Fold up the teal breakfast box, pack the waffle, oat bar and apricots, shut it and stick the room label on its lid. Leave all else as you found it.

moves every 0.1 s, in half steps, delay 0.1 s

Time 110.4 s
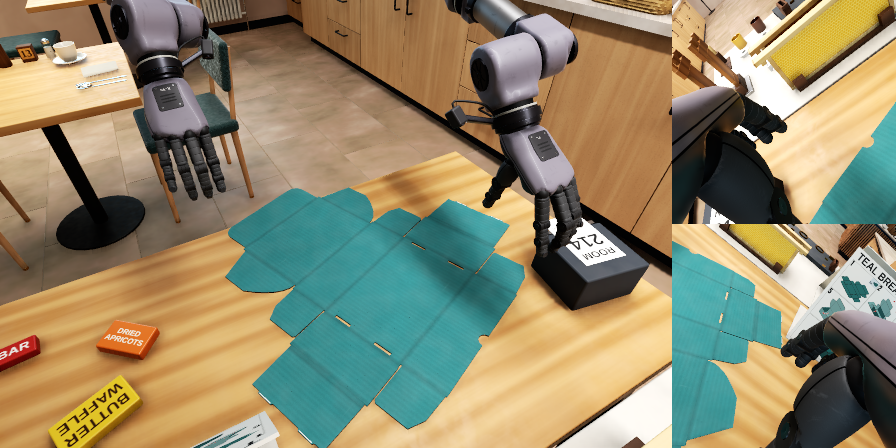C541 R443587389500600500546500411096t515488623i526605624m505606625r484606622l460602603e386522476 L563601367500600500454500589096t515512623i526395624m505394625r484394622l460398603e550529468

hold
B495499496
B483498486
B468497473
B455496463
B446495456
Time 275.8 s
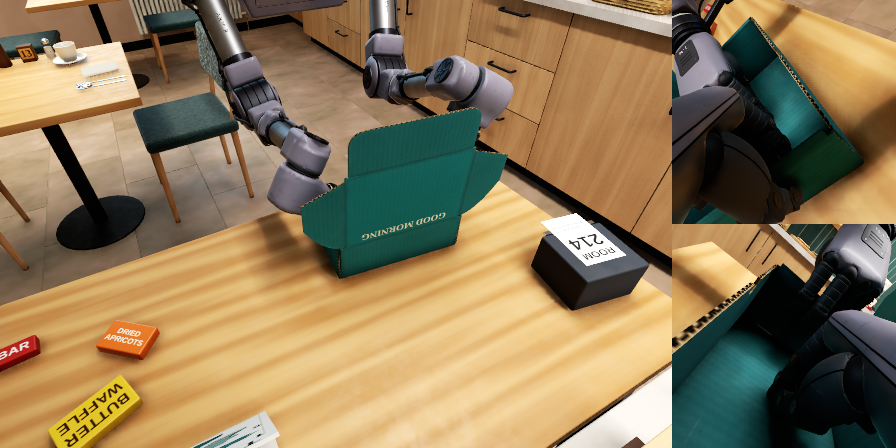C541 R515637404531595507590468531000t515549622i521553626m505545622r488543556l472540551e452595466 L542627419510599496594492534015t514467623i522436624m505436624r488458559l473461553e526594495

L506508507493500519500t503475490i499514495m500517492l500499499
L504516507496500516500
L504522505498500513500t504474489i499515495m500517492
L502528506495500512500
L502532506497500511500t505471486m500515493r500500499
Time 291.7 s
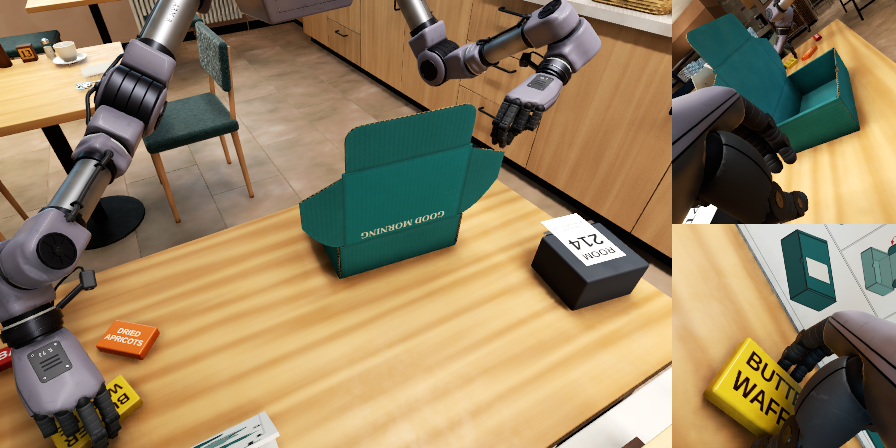C541 R411636313486598484576500435058t515509625i524582625m505583625r489540566l473538560e412568411 L582607440476595480572531562026t515474625i522433625m505433626r489460566l473462559e562596518

Ri500498500m500498500r500500499l500500499
Rt501509499i500494500m500495499r500500497l500500497
Rt501517498i499492499m500493498
Rt501517498r500500497l500500497
R500496500t501518498i499489499m500490498r500500497l500500498
R498472501497500497500r500500497l500500498
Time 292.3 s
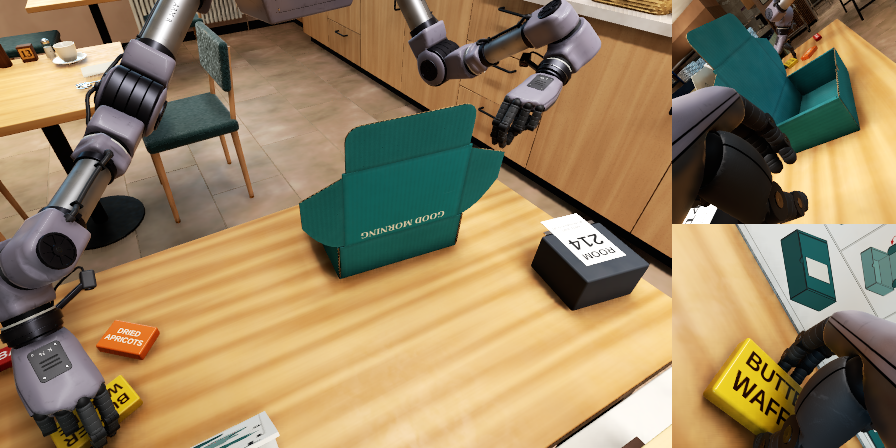C541 R410636313486598484576500435053t515512624i523580625m505580625r489540563l473538557e412568411 L582607440476595480572531562026t515474625i522433625m505433626r489460566l473462559e562596518

R496444501493500492500r500500497l500500498
R497432503491500490500r500500497l500500498
R499434502491500490500
R502458501495500491500r500501497l500501498
R502486499
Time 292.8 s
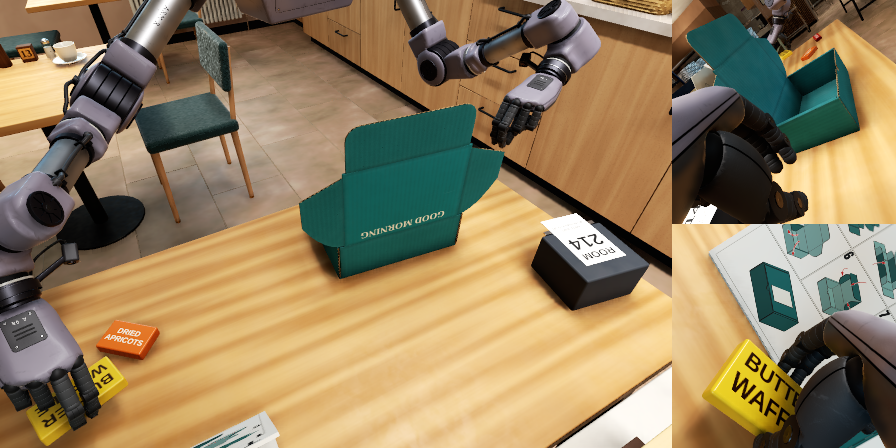C541 R410622314493597478576491435053t515512625i523579626m505579625r488540558l473538554e398569418 L582607440476595480572531562026t515474625i522433625m505433626r489460566l473462559e563596518

hold
R500500500r500501499l500501499
B499500500
B490502500
B475504501
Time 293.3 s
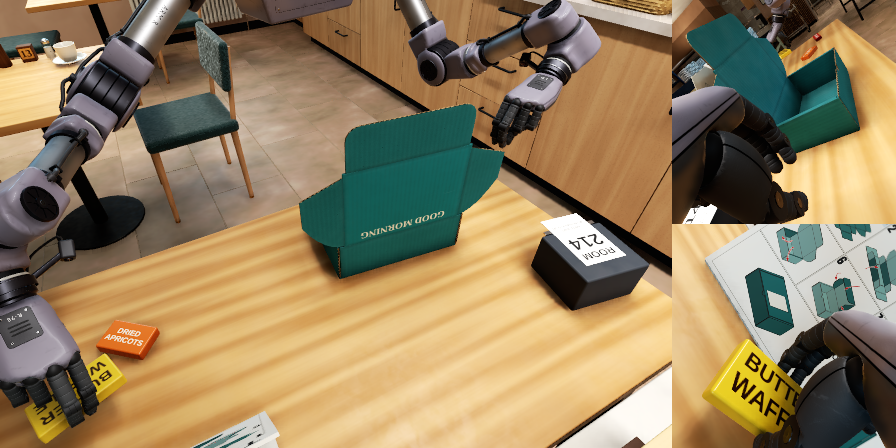C541 R410621314494597478575490435053t515512625i523579626m505579625r488542556l472539552e397568419 L582607440476595480572531562026t515474625i522433625m505433626r489460566l473462559e562596518

B461507501
B454508501
B457508501
B469505501
B487502501
